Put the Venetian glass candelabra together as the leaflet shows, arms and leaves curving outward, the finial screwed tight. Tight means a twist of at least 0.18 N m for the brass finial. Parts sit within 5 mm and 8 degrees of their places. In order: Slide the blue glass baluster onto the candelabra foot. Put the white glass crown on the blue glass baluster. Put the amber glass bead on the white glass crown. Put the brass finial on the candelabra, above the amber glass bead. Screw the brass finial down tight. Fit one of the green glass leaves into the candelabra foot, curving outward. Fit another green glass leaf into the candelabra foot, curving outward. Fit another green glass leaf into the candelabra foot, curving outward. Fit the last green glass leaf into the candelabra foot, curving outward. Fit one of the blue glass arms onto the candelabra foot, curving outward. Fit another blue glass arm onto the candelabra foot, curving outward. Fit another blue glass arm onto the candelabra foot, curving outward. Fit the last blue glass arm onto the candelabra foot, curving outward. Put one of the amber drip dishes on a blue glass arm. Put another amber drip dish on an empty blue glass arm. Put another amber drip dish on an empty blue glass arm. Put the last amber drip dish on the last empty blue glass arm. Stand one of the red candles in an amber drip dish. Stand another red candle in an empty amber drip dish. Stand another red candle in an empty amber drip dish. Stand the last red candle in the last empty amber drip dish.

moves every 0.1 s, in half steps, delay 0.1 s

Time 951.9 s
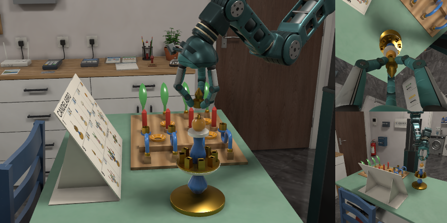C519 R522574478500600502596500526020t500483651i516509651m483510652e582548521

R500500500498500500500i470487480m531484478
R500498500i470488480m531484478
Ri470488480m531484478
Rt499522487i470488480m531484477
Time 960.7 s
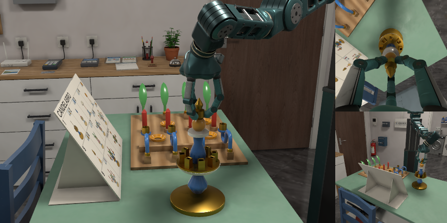C519 R522581478500600500540500408024t500480651i517510652m482510653e576523509

R498500500500452498500t500498500i501501499
R500502500500430500500
R502500500500412500500
R502500502500398500500
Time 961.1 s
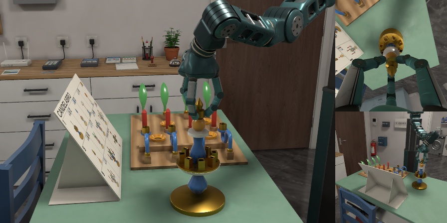C519 R522580478500600500565500424028t500477652i519511652m480511652e579533511

R500500502500388500500i501500500m499501500
R500502502498384500500
R498500502498384500500i501501500
R498500502500384500500t500499501i502501501m499500501
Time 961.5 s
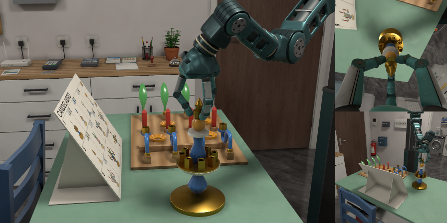C519 R522580478501600500599499490029t500477652i519511651m480512652e584547518

R498500500500414502500
R498500500498458502500t500498501
R500500502498488500500
hold
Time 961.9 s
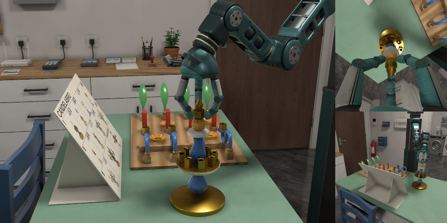C519 R522580478499600500588500547032t500476652i521512652m479512653e583552524

hold
Rt500501500m501499500
R500500500500502498500t500505500i496498500m505497500
hold
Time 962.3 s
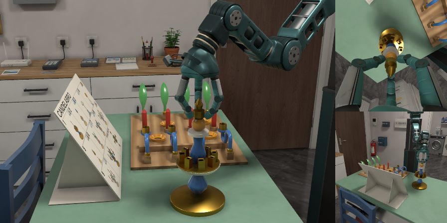C519 R522580478500600500588500548032t500476653i521512652m479512653e583553525

R500500500500502500500t500505500i496498500m505497500
R500500500500504500500t500501500i496497500m501499500
Ri496497500
R500502500500510500500t500504499i497498499m505497498
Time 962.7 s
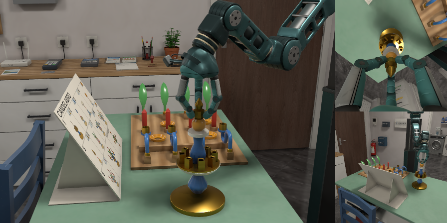C519 R522580478500600500589500546024t500479653i517510653m482510653e583552524

R502502500502546500500t500509496i492495495m511494494
R502502500502588500500t500512495i489494493m515491492
R502500498500610500500i489494494
R502500498500616500500t500512495i488493493m516491492
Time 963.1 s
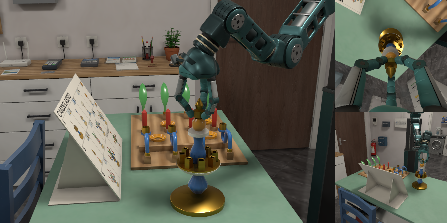C519 R522581479501600500600499507021t500481652i516509652m483510653e584551521

R500498498502616500500t500513494i486492492m517490491
R500498498502614500500i485492492m518489490
R500498498502600502500
R500498498502584502500
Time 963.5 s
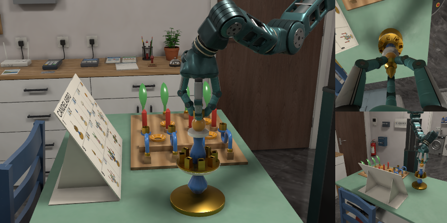C519 R522581478501600499575499433021t500481652i516509652m483510652e581539513

R498498498500572500500
R498498500500548500500
hold
hold
